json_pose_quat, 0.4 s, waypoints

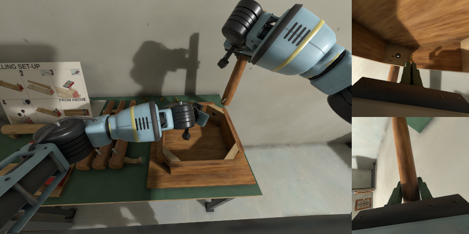R 702 -299 306, 54 -54 -64, 71 71 0, 37. L 596 -136 106, 63 -49 -60, 63 78 4, 3. Base. Camera 209 -3 519, 66 -3 -75, -5 -100 0
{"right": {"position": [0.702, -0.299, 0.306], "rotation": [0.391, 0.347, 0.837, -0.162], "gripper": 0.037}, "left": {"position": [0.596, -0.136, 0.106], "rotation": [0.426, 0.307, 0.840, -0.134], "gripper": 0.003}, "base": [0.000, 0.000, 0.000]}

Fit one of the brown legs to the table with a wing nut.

{"right": {"position": [0.698, -0.293, 0.259], "gripper": 0.027}, "left": {"position": [0.597, -0.134, 0.105], "rotation": [0.438, 0.294, 0.837, -0.143], "gripper": 0.000}}
